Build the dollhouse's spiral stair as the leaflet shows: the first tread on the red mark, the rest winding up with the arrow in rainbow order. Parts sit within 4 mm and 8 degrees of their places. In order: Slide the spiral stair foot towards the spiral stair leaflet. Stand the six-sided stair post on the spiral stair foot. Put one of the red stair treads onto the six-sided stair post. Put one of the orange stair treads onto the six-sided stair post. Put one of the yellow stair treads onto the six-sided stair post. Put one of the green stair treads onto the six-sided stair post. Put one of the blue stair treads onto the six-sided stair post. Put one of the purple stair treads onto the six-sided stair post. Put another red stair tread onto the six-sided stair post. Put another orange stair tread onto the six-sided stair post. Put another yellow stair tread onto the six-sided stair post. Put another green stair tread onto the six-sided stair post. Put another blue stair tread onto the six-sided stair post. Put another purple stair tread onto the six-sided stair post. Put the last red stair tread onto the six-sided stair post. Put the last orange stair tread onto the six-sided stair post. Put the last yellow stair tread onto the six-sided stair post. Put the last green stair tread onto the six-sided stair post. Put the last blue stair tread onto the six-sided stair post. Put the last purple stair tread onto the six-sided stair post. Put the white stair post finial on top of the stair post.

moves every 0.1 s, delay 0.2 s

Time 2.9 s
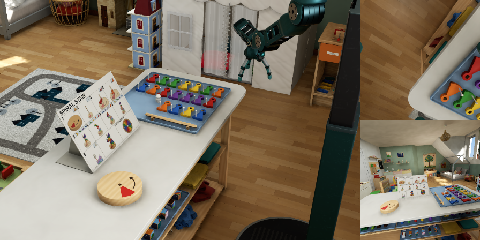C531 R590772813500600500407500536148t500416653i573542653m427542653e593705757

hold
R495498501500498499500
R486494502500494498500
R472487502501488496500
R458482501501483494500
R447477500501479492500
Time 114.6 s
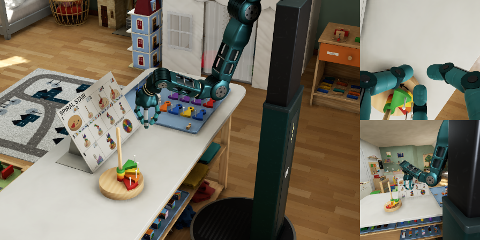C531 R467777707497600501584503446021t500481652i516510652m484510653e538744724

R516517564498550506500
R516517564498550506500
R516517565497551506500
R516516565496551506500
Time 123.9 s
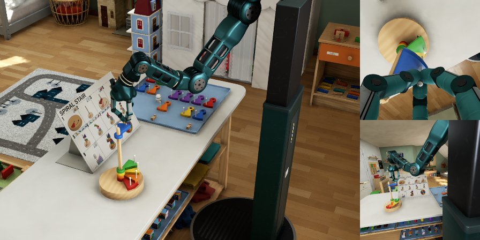C531 R448756679502600498600498504000t500492651i507504652m494504652e515728709

R500525500i486489490m514490490
R500526500i486489490m514490490
R500525500i486489490m514490490
R500525500499500500500i486489490m514490490
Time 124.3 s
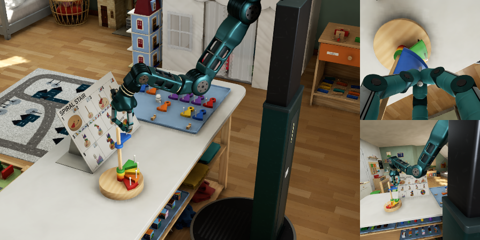C531 R448766679502600497600498504000t500492651i507504652m494504652e518731711

R500525500i486489490m514490490
R500525500i486489490m514490490
R500525500i486489490m514490490
R500523500i486489490m514490490
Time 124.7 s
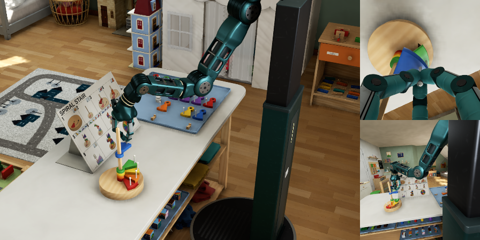C531 R447777679502600496600498504000t500492651i507504652m494504652e520733713

R500520500499500501500i486489490m514490490
R500517500i486489490m514490490
R500514500i486489490m514490490
R500511500i486489490m514490490
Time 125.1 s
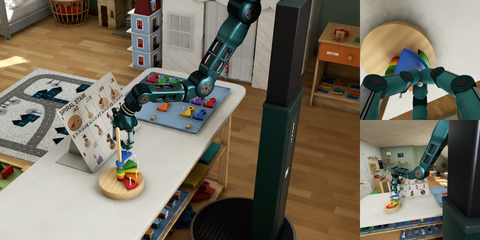C531 R447788679502600495600499504000t500492651i507504652m494504652e522734713

R500509501i486488490m514490490
R501507501i486488490m514490490
Ri486488490m514490490
R500501500i486488490m514490490
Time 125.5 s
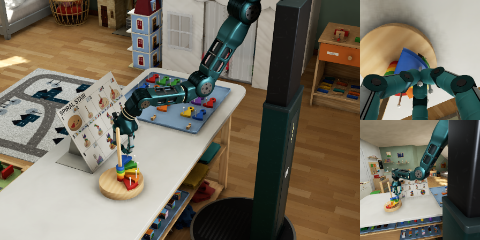C531 R447793679501600495600499504000t500492651i507504652m494504652e522735714

Ri486488490m514490490
Ri486488490m514490490
Ri486488489m514490490
Rt500509496i489491493m510492493
Rt500503499i496497498m504497498
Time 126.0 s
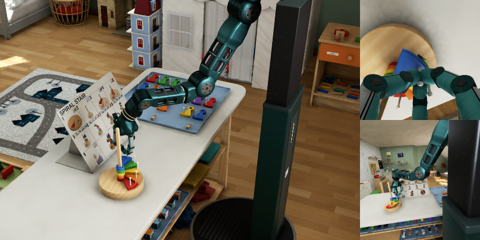C531 R448793679501600495600499504000t500492651i507504652m494504652e522735714

Rt500499500i501500500m499500500
hold
Rt500498499i501501499m499501499
Rt500498499i502501499m498501499
Rt500494500i505503500m494504500
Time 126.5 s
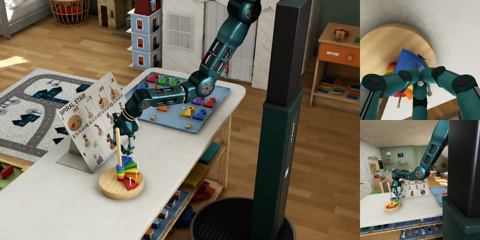C531 R448793679501600495600499504002t500491652i509505653m492505653e522735714

Rt500491500i508504500m491505500
Rt500493501
hold
R500499500m498501501
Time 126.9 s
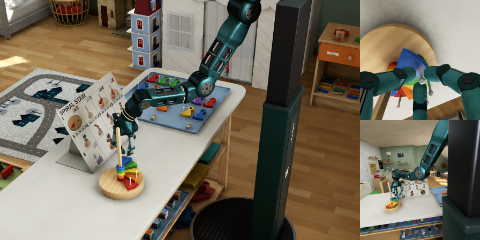C531 R448793679501600495600499504013t500485652i513507652m488507652e522735714

hold
R500499500
R500496500
R501491502
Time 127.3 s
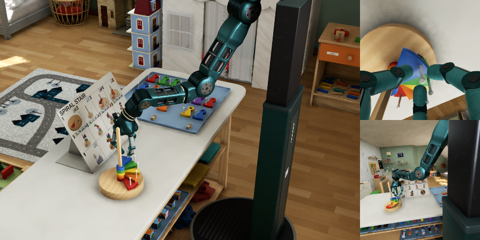C531 R448793679501600495600499504022t500481652i517510652m483510653e522735714

R503483507
R506476514501502499500
R512476527501511499500
R519482541502521500500
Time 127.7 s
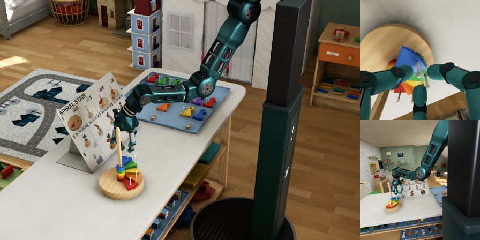C531 R448789680501600495600499504022t500481652i517510652m483510653e523735715

R526494552503533501500
R529504558503542501500
R530509561503546502500
R530510561503548503500
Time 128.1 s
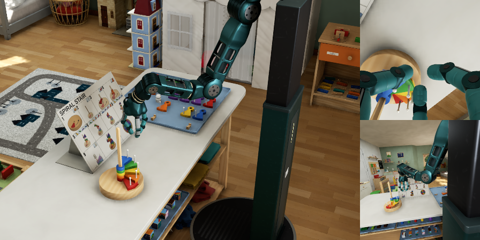C531 R457782700499600498594500467022t500481652i517510652m483510653e531741721

R530511561503548504500
R530511561503548505500
R530511562503548506500
R530510562502548506500
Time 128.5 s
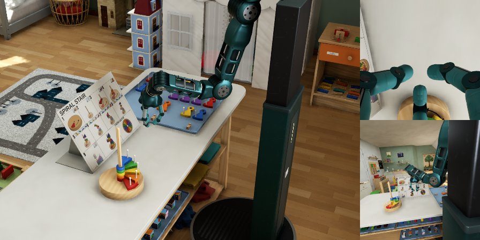C531 R470786726493600503550506413022t500481652i517510652m483510653e542746729

R530510561502548507500
R529511561502548508500
R530511562501547508500
R531510562501547509500
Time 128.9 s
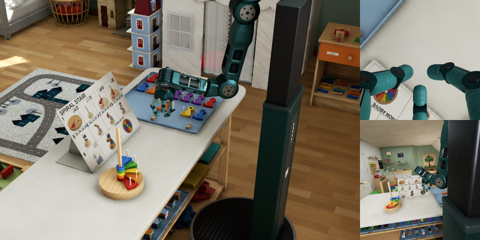C531 R483790753487599511480508402022t500481652i517510652m483510653e550747735

R530510561501547510500
R530511561501546511500
R530511562500546511500
R530510561499546512500
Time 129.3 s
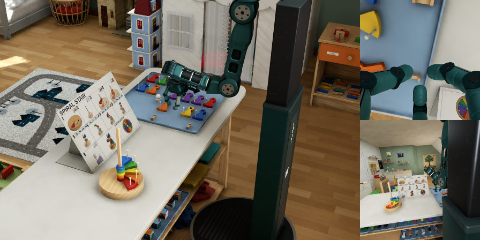C531 R496794780483596521421500439022t500481652i517510652m483510653e554748738

R530510561498546512500
R530511561497546512500
R529511561495544511500
R527512558492541508500
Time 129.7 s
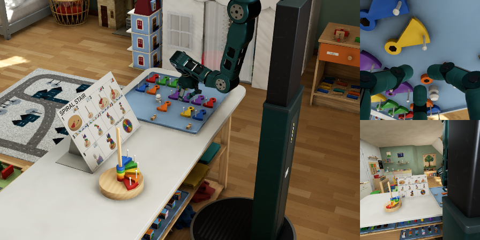C531 R507798803483594529401484494022t500481652i517510652m483510653e551747745

R521515547488532503500
R515516534486522499500
R508513518488512497500
R503508505491504497500
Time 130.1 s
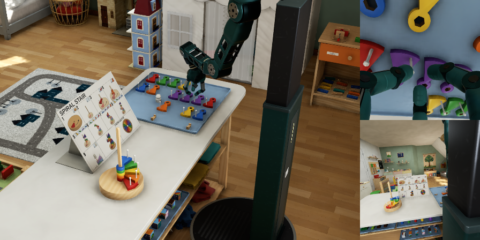C531 R518805827489596525418477553022t500481652i517510652m483510653e545741766

R500504499
R500501498499500499500
hold
R500500500
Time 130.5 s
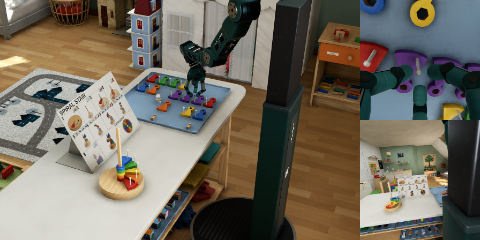C531 R521809832494599513424487564022t500481652i517510652m483510653e541734779

R500502500t500502500i499499500m503498499
R500509500t500505500i497498500m505497499
R500516499m505497500
R500513500t500505500i497498500m504498500
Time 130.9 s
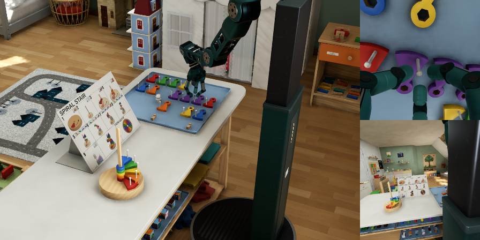C531 R521810832495599513424488564020t500482652i516509652m484509652e540733779

Rt500505500i496498500m504498500
Rt500505500m504497500
Rt500505500i496498500m504498500
R500496499t500505500i496498500m504498500
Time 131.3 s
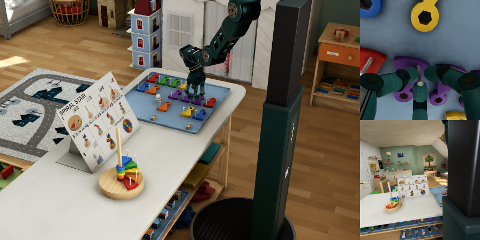C531 R521814832495599513424488564009t500489652i513507652m489506652e540732781

R500490500t500505500i496498500m505497500
R499484501496500498500i496498500m503499500
R499482501493500497500t500504498i494497497m506496496
R499485502492500497500t500508494i488493492m512493491
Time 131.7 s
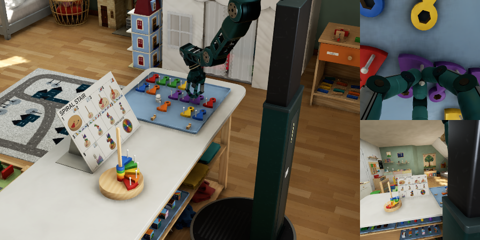C531 R521811831495599512424488564002t500493653i510506653m492505654e540733780

R500490501492500497500t500512491i484491488m517490487
R500494500495500498500t500512493m516491489
R500498500498500499500t500511494
Rt500510495
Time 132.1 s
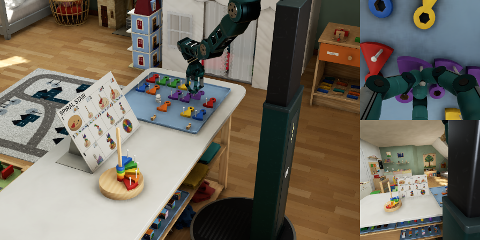C531 R521806832499600502424498565000t500495651i509505652m494504652e537727787

Rm515492490
R499499501
R495494506501497503500
R488488512503493506500
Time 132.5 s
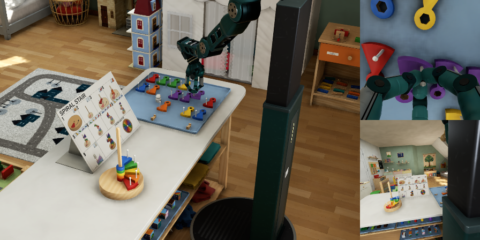C531 R521805831500600500424500565000t500495651i509505652m494503652e536725788

R478478517504487511500
R468470517504479515500
R460470503502469515500
R456476483499461514500
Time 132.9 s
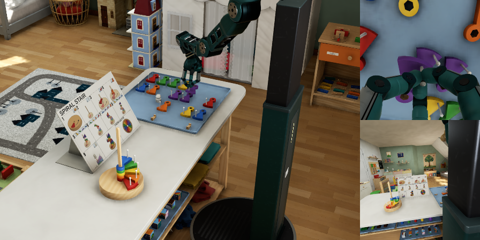C531 R513798837487599503416488552000t500495651i509505652m494503652e536725788

R458484463496457511500
R463491450494454508500
R470495442492453505500
R475495439492452503500m515493490
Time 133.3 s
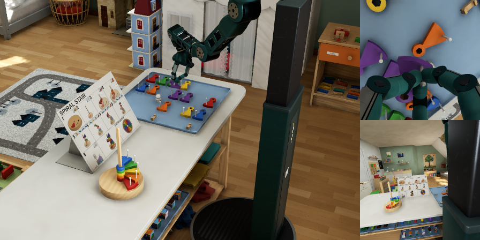C531 R494788827472595486404471498000t500495651i509505652m494503652e532728782

R478491440492452503500m515493490
R478487442493452502500i484491489m515493490
R476482444494452502500m515493490
R473479445495452503500m515493490
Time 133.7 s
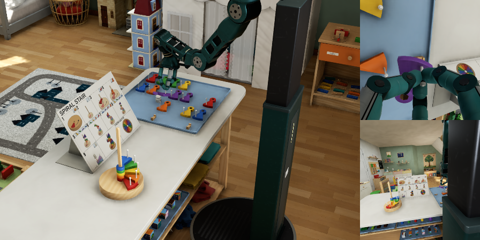C531 R484785800488591460430463439000t500495651i509505652m494503652e528733770

R470475446497454504500i484491490m515493490
R469473446498456504500m515493490
R470473444499459504500m515493490
R472473443499462504500m515493490
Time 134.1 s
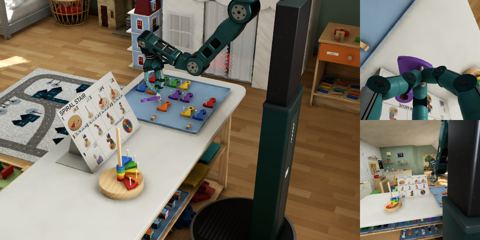C531 R472775776516589457488458410000t500495651i509505652m494503652e520733759

R475474442500465504500m515494490
R477475440500467505500m515494490
R482476439499469505500m515494490
R486477438499470505500m516494491
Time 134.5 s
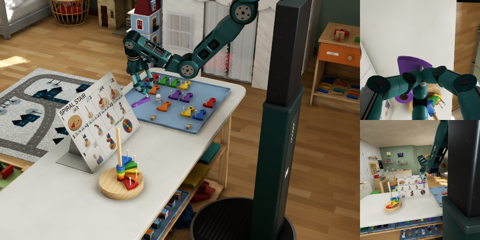C531 R461764751532590472541460418000t500495651i509505652m494503651e511730746

R488478437500471506500m516494491
R489478436500472507500t501509495m516494491
R490479436499473508500i483491489m516494490
R490480436499473511500i483491489m516494490
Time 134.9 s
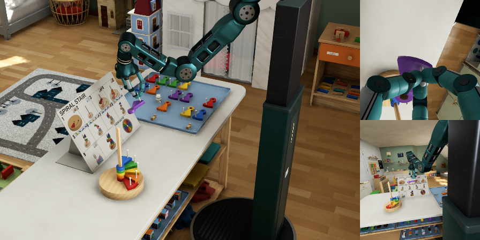C531 R455755727535593486573464442000t500495651i509505652m494504652e506726731

R492480436499474512500i483491489m516494490
R494480436498476513500i483491489m516494490
R498482441498478512500i483491489m516494490
R501485447498481510500t501509495i483491489m516494490
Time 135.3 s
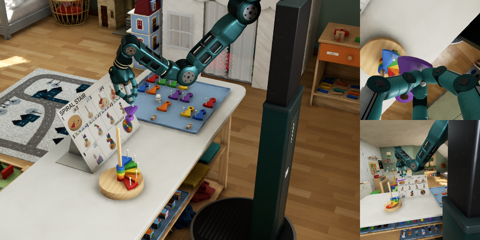C531 R451745696521598499596479482000t500495651i509505652m494503652e505722715

R502491463498487507500t501509495i483491489m516494490
R501496480498493504500t501509495i483491489m516494490
R500499492499497502500t501509495i483491489m516495490
Rt501509495i483491489m516495490
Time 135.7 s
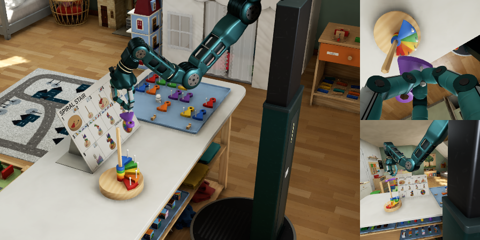C531 R451740677509600501599491506000t500495651i509505652m494503652e508720704

Rt501509495i483491489m516495490
Ri483492489m516495490
R499500501i483492489m516495490
R492500504i483492489m516495490
R484500507500500501500t501509495i483492490m516495491
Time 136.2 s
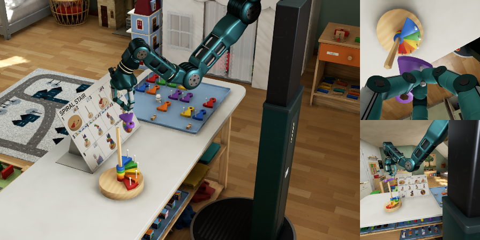C531 R450739674507600500599493508000t500495651i509505652m494503652e509720703

R478501510t501509495i483492490m516495491
R477501510500500501500t501509495i483492489m516495490
R481501508t501509495i483491489m516495490
R487501505t501509495i483491489m516495490
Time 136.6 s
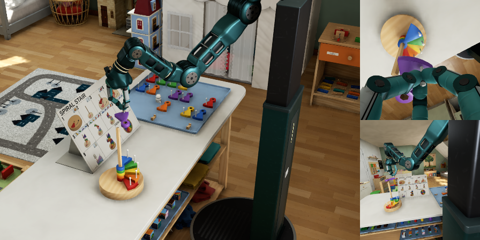C531 R444740677507600501599493508000t500495651i509505652m494503652e506718705

R494503503t501509495i483491489m516495490
R498505501t501509495i483491489m516495490
R500507500t501509495i483491489m516495490
R500508500t501509495i483492489m516496491
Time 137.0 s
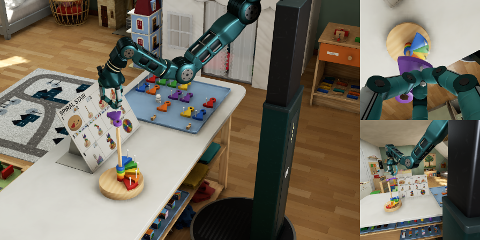C531 R438741680506600501599494508000t500495651i509505652m494503652e503716706

R501509500t501509495i483492489m516496491
R501510500t501508495i483491489m516496491
R500510500t501508495i483491489m516496490
R500510500t501508495i483491489m516496490
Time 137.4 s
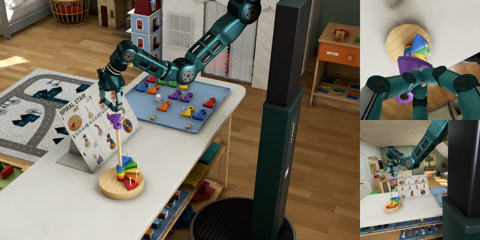C531 R438744680506600501599494508000t500495651i509505652m494503652e504717707

R500507500t501509496i483491489m516496491
Rt501509496i483491489m516496491
Rt501509496i482491489m516496491
Rt501508495i482491489m516496491
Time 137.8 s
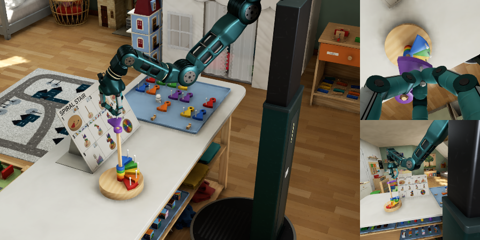C531 R438748680506600501599494508000t500495651i509505652m494503651e505719707

Rt501508495i482491489m517496491
R500504500t501508495i483492489m517496491
R500509500t501508495i483492489m517496491
R501516500499500501500t501508495i483492488m517496490
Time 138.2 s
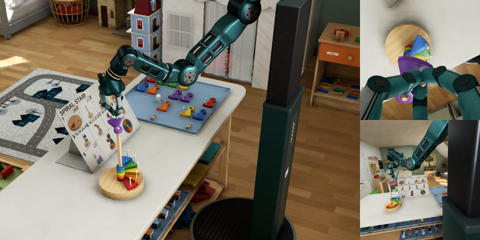C531 R438748680506600501599494508000t500495652i509505652m494504652e505719707

R500521500t501508495i482491488m517496490
R500524500t501508495i483492489m517496490
R500526500t501508495i483492489m517496490
R500527499499500501500t501508495i483492489m517496490
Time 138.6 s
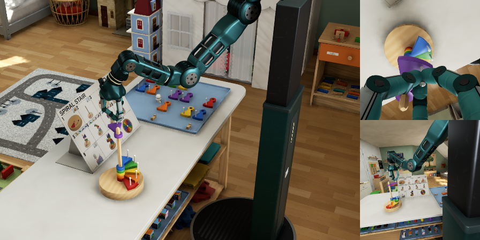C531 R438755679505600500600495508000t500495651i508505651m494504652e507722708

R500527499t501508495i483492489m516496490
R500527500t501508496i483492489m516496491
R500527500499499501500t501508496i483492489m516496491
R501526500t501508496i483492489m516496491
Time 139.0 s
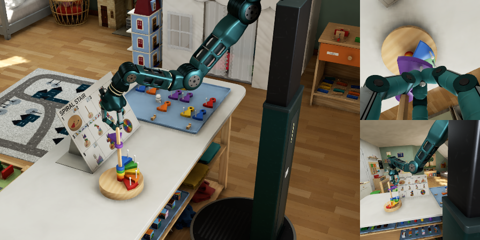C531 R438766679505600499600495508000t500495651i508505651m494503651e510725710

R501525500499500501500t501509496i483492489m516496491
R500524500t501509495i483492489m516496490
R500522500t501508495i483492489m517496490
R500518500t501508495i483492489m517496490
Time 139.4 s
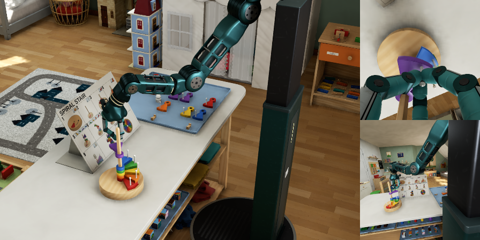C531 R438778679504600498599496509000t500495651i508505651m494504651e512727711

R500516500t501508496i483492489m517496491
R500513500t501508496i483492489m517496491
R500509501t501508496i483492489m517496491
R500506501t501508495i483492489m517496490
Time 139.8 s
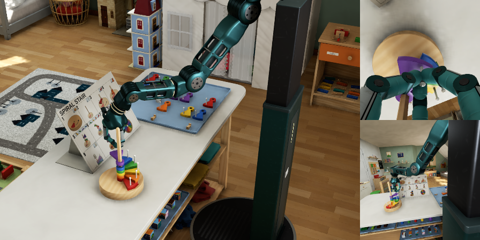C531 R438787679504600498600496509000t500495651i508505651m494504651e513727711

R500504501t501508495i483492489m517496490
Rt501508495i483492489m517496490
Rt501508496i483492489m516496491
Rt501508496i483492489m516496491
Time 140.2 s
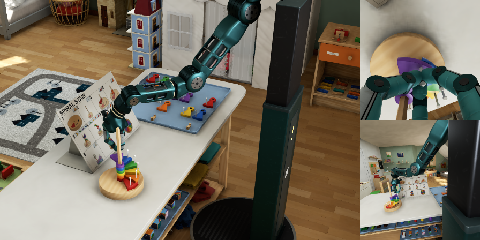C531 R438790679503600498600497509000t500495651i509505651m494503651e513728711

Rt501508496i483492489m516497491
Rt501506497i487494492m512497493
Rt500502499i495498498m504499498
R500499500t500499500i501500500m499500500
Rt500499500
Rt500498500i501501500m499501500
Rt500498499i501501499m498501499
Rt500493500i505503500m495503500
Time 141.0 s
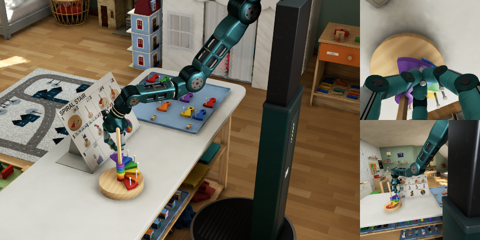C531 R438790679503600498600497509002t500493652i511506652m492504652e513728711

Rt500490501i508505500m492505501
Rt500491501m493504501
Rt500494501i504502501
Ri500500501
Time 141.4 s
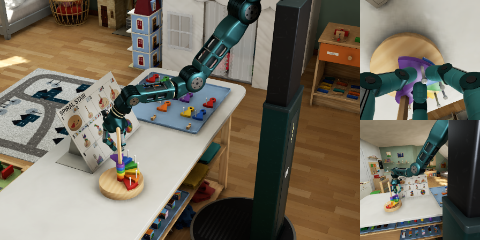C531 R438790679503600498600497509016t500485652i516509652m487508652e513728711

Rm499501500
Ri498499500
hold
R500499500
R500496500
R500492501
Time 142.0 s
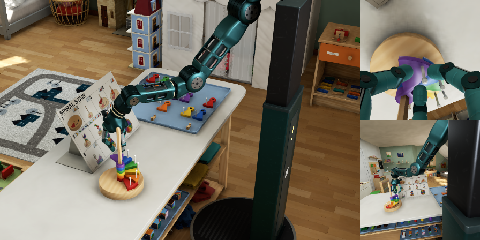C531 R438790679503600498600497509022t500481653i517510653m484510652e513728711

R500483506
R500476513500502500500
R506476525501508500500
R514482538501516499500
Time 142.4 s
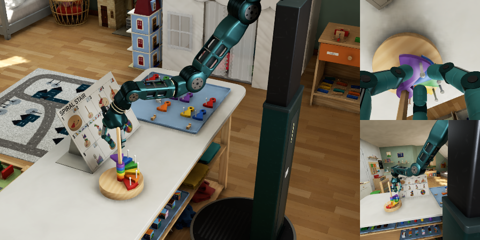C531 R438784681503600498600497509022t500481653i517510653m483510652e513728712

R525494547502526499500
R533504551503535500500
R538509553504539501500
R538511554504540501500
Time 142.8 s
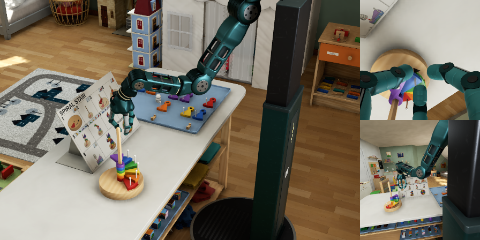C531 R446779698503600499598497479022t500481653i517510653m483510652e519734718

R538511554503540501500
R538511554503540501500
R539511554503540501500
R538511554503540501500
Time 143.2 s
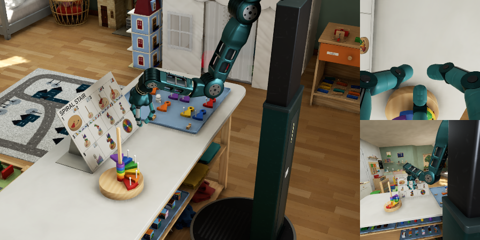C531 R462783721500600501569501428022t500481653i517510653m483510652e533742726

R538511554503540502500
R538511554503540502500
R538511554502540503500
R538511554502540503500
